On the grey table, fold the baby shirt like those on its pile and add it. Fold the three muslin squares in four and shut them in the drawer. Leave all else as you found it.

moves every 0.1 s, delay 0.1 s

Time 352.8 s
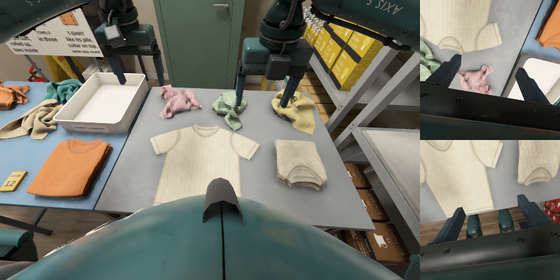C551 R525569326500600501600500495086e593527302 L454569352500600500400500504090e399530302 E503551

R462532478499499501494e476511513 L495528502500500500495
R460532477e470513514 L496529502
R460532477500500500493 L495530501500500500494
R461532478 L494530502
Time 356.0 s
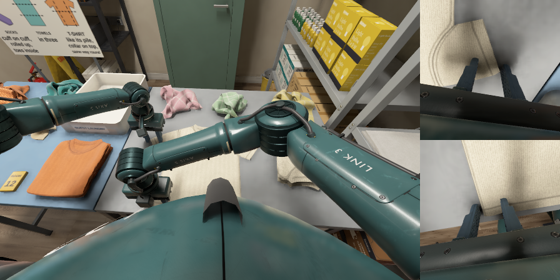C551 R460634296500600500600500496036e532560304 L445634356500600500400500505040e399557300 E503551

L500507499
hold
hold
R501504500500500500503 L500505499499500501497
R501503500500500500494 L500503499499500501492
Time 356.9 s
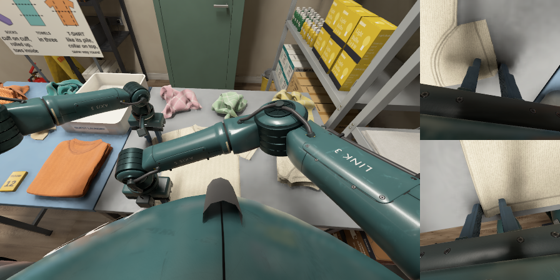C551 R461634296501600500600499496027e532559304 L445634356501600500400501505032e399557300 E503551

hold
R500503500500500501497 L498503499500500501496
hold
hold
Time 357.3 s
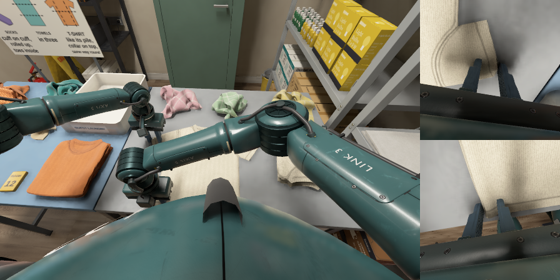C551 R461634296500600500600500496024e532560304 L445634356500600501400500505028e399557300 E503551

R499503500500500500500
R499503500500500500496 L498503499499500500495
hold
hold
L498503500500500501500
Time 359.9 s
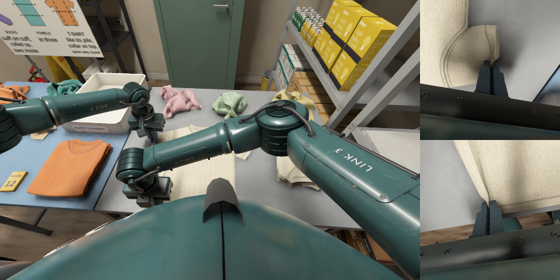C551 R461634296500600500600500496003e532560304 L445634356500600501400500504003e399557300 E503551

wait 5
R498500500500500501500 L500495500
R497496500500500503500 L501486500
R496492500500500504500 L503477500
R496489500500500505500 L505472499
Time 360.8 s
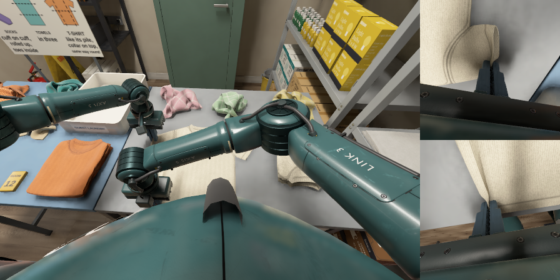C551 R459632296496600500600504496003e534559304 L446627355500600500400500504003e398555300 E503551

R495488501500500505500 L505469500
R494487501500500505500 L504468500
R493486500500500505500 L503468500
R493485500500501506500 L501468500
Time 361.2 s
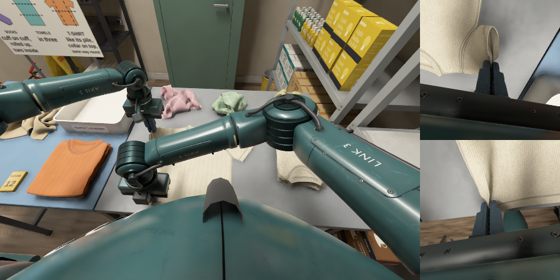C551 R457626296488599500599512496003e536557306 L448613355500600501400500504003e397549300 E503551

R493483500500500506500 L500469500
R492480501501500506500 L499469500e498482501
R490476500500500506500 L496468500e498484500
R489473500500500507500 L494467500e497485499
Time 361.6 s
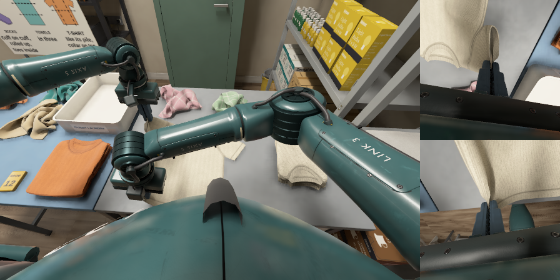C551 R454618296481598501598519496003e538554307 L447601355500600500400500504003e396543300 E503551

R487469500500500508500 L493467501e497485499
R488469501500500507500 L492467501
R487466501501500507500 L491465501
R486466500501500507500 L490466500
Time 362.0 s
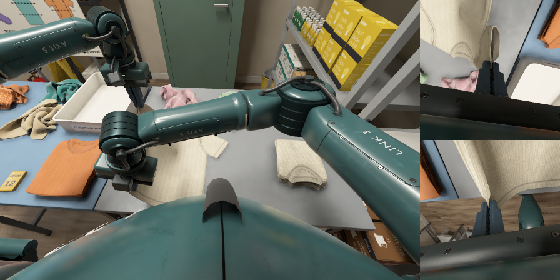C551 R448604296470595501595530496003e538549308 L443586355501600500400500504003e394536299 E503551

R485465500500500507500 L489466501
R486466501500500507500 L490467501
R486467501500500507500 L490468501
R486468500500500506500 L491468500
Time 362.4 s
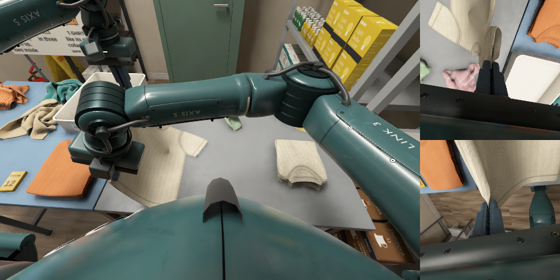C551 R442589296461592502592540496003e537544308 L439571356501600500400501504003e393531298 E503551

R486469501500500505500 L490469500
R485470501500500505500 L490469501
R484469501500500506500 L490468501e502479498
R484469501501500506500 L490467501e503475497
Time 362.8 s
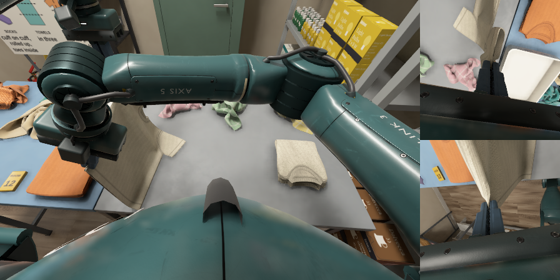C551 R436575297454589502589546496003e534539307 L435558356501600500400501504003e393525297 E503551

R485469500501500505500 L489467500500500501500e503475496
R484469500500500504500 L488468501e504478496
R484469501500500505500 L488469501e505477496
R485472501501500505500 L489471501e505479495
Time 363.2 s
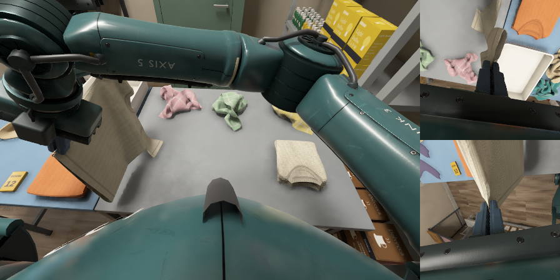C551 R429562297448585502585552496003e530533306 L430544356500600500400500504003e395515295 E503551

R487474500501500504500 L491473501e506481496
R488477500500500503500e492486495 L491476500e506483496
R489480501500500503500e494482495 L492480500e505486497
R492484501500500503500e496485496 L494484501e505488498
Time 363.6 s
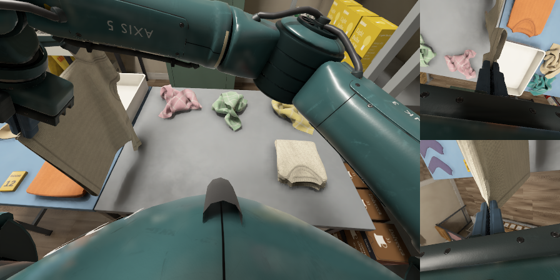C551 R424552297444583503583556496003e526527304 L426533356500600500400500504003e397507293 E503551

R495491500 L497491500e504491500
hold
L500500500
hold
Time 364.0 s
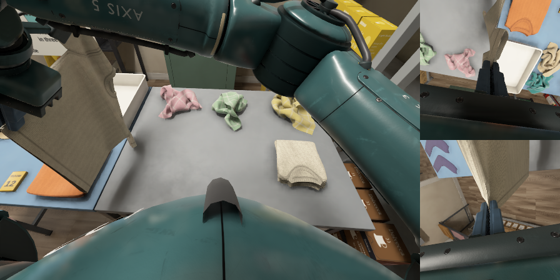C551 R422550297443582502582558496003e526525303 L425531356500600500400500505003e398505292 E503551

hold
hold
hold
hold
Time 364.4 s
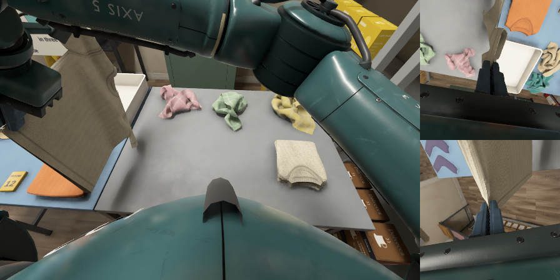C551 R422550297443582502582558496003e526525303 L425531356500600500400500504003e398505292 E503551

hold
hold
hold
hold
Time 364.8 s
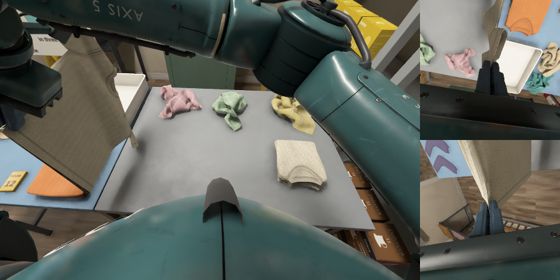C551 R422550297443582502582558496003e526525303 L425531356500600500400500504003e398505292 E503551

hold
hold
hold
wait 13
R502504500 L502504500
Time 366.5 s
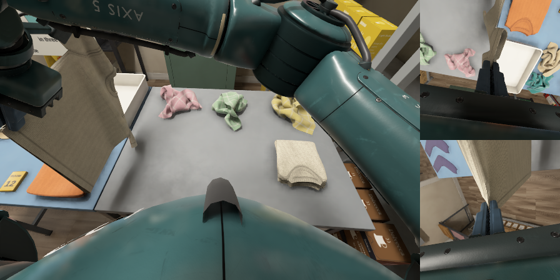C551 R423550297443582502582558496003e526525303 L425531356500600500400500504003e398505292 E503551

R505508500500500499500 L505508500
R506512500 L507512500
R507513500500500499500 L507513500
R508515500500500499500 L508515499
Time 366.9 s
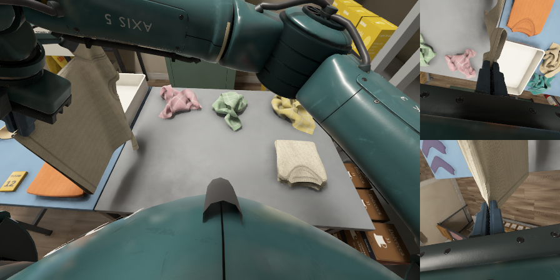C551 R425554297444583502582556497003e528527304 L428536356500600500400500504003e397507293 E503551

R508516500 L509516499
R509516500500500499500 L511516500
R511516500500500498500 L512516500
R513517499500500498500 L514517499
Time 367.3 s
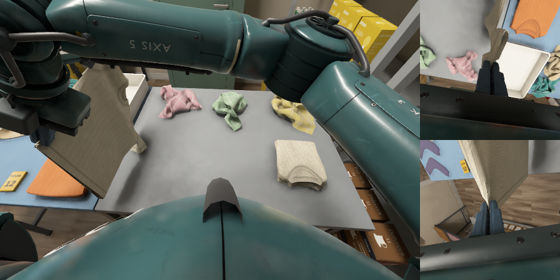C551 R429561297445584503584555497003e531530306 L432543356500600500400500504003e396510294 E503551

R515517499499500498500 L516517499
R518518499499500497500 L520518499
R521518499500500497500 L523518499
R523518499500500497500 L525519498
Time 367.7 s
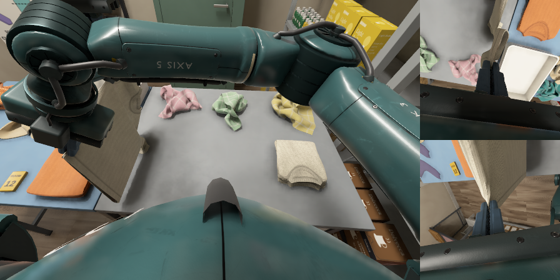C551 R436569297448586502586552496003e538533308 L440550356500600500400500504003e398512296 E503551

R524519499500500497500 L526519498
R524519499500500496500 L526519499
R523519499500500496500 L525519499e510503508
R522519499499500497500 L525520498e511502508
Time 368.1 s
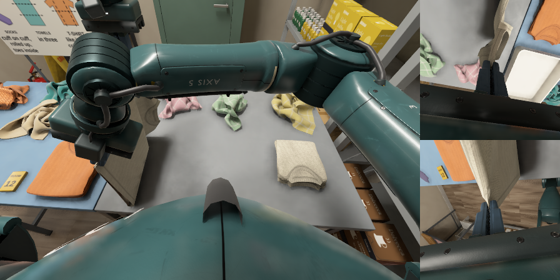C551 R447577296453588503588547496003e545536310 L452559355500600500400500504003e402514300 E503551

R522519499499500497500 L525520498
R523520499500500496500 L525521499
R524521499500500496500 L526522499
R524521499500500496500 L527523499
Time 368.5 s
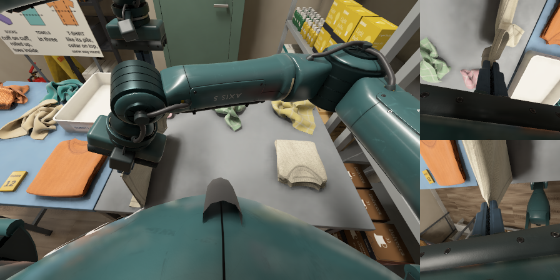C551 R457586296457590502590543496003e553540311 L463568355500600500400500504003e407516304 E503551

R524522498500500496500 L528523498
R524522498499500495500 L528523498
R525522499499500495500 L528524498
R525523499500500496500 L528524499
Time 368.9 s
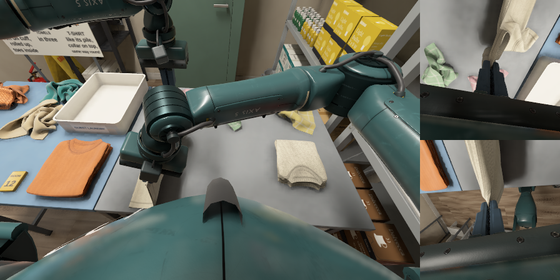C551 R469597295464593502593536496003e561543311 L476579354500600500400500504003e415520309 E503551

R525522499500500496500 L528524499e522508510
R525522499500500495500 L528524498e523507509
R525522499500500495500 L528523499
R524522499500500496500 L527523499
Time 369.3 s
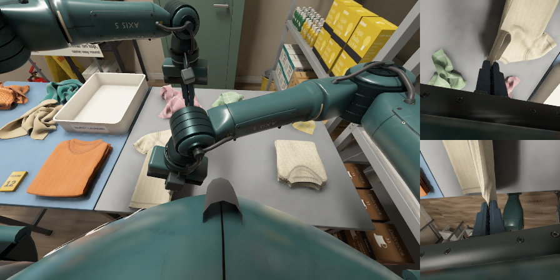C551 R479606295469595502595531496003e568546310 L489590353500600500400500504003e425524313 E503551

R524521499499500496500 L527523498
R523520499499500495500 L527522498
R522520498500500495500 L526521499
R521519499500500496500 L524520499
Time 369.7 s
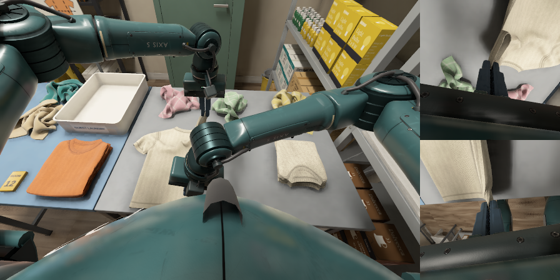C551 R488614294475597501597525496003e574549309 L499598353500600500400500504003e435530316 E503551

R520518499500500497500 L523519499
R518517499500500497500 L522518499
R517516499500500496500 L520517499
R516514499 L518515499
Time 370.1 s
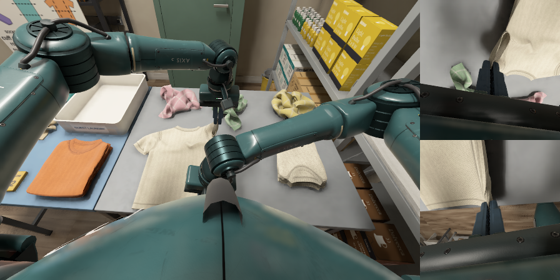C551 R496622294479598501598521496003e579552307 L508606353500600500400500504003e444535316 E503551

R514513500500500497500 L516514499
R512511500 L515512500
R510509500500500498500 L512510500
R507505499 L507505499
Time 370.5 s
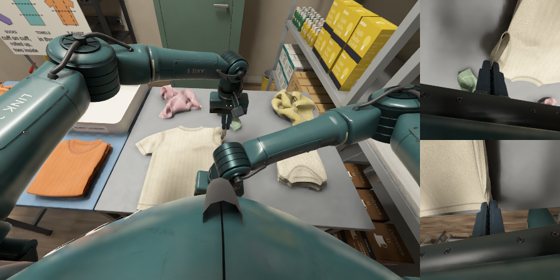C551 R501626294482598501598518496003e583553306 L514611352500600500400500504003e451539316 E503551

L502502499
R500500500
hold
hold
hold
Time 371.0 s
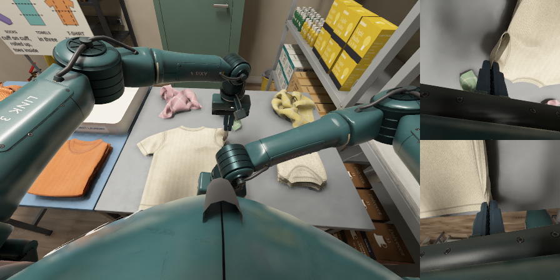C551 R502627294483598501598518496003e583553305 L515612352500600500400500504003e452539316 E503551

R498499500500500496500 L492498500500500497500
R497499500500500491500 L484496501499500494500
R495498500499500488500 L477494501499500491500
R495497499499500486500 L475494500499500490500
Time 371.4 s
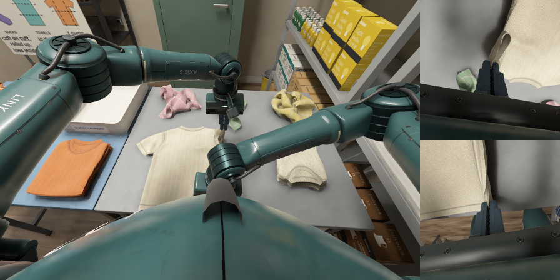C551 R501626294493600500600507496003e576552308 L509611352507600500400507504003e442538316 E503551

R495497499500500486500 L475495500500500489500
R495499499500500486500 L476497500499500489500
R495500500499500487500 L476500500499500490500
R495500500499500487500 L477503500499500490500e466505491
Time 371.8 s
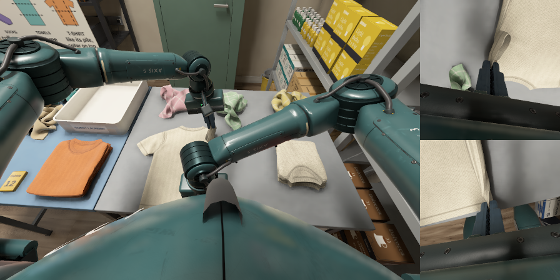C551 R498626293515599499599485495003e561550310 L497609352525597499403525504003e424540314 E503551

R496501500500500488500 L479506500499500489500
R495501500500500488500 L478508500499500488500
R495502500499500488500 L479511499499500489500
R495502500499500488500 L480511500499500489500
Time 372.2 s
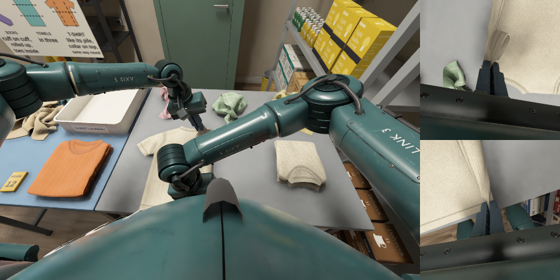C551 R496627293533594498594467496003e549551310 L488614352540592498409540504003e410545309 E503551

R496502499500500489500 L482512500500500489500
R496502499500500489500 L483512500500500490500
R496502499500499489500 L484513499499500491500
R495503500500499489500 L485514500499500491500
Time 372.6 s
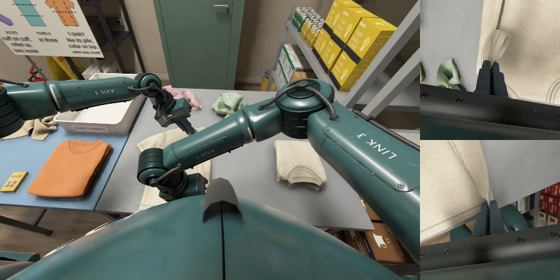C551 R495628293546589498589454496003e538552307 L481618352552586498414552504003e401552303 E503551

R495503500499500489500 L486515500500500491500
R496503500499500489500 L487516500500500492500
R496503499500500490500 L488516500500500493500
R496503500500500491500e482513490 L489515500500500493500
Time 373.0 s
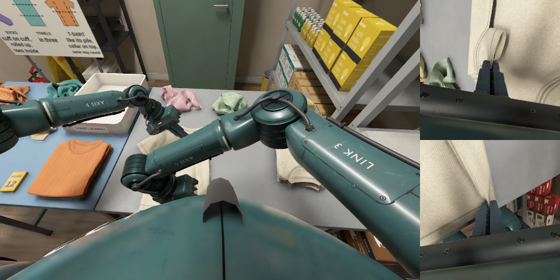C551 R493629293560580497580440497003e528555303 L476625352561579497421561504003e397559298 E503551

R496503500500500492500e490522490 L490512500500500494500
R497502500500500494500e496526490 L493510500499500495500
L496506500
L499502499500500499500
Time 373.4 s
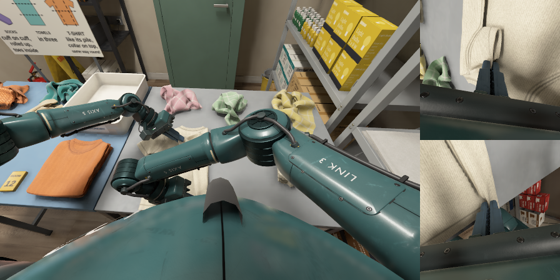C551 R492630293566575497575433496003e525563300 L472629352567574497426567503003e396563295 E503551

hold
R500500500500500499500 L500500500
hold
hold
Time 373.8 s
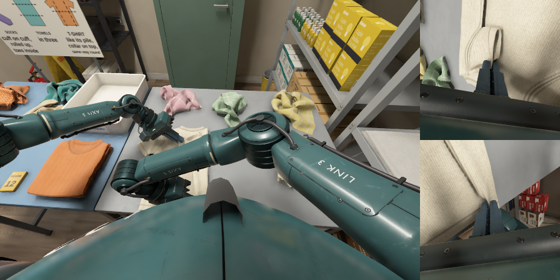C551 R492630293567574497574433497003e525563300 L472629352567574497426567503003e396563295 E503551

hold
hold
hold
L501500500
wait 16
R500500500500500500514 L500500499500500500514
